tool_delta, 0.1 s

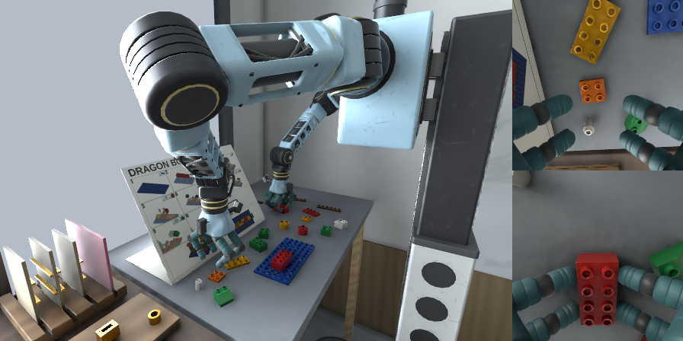R 94 420 953, 0 100 0, 69 0 72, 30, tips 19 -23 110, 19 23 111, -19 23 111, -19 -23 111. L -95 370 545, -1 100 0, 80 0 -61, 40, tips 19 28 113, 19 -28 112, -19 -28 113, -19 28 112. Base. Camera 421, 0 26 97, 100 0 0

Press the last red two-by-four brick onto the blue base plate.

R500500500500500500483t500502499i500502500m500502500r500498500 L500500500500500500499t500500500i500499501m500500500r500501500 B500500500
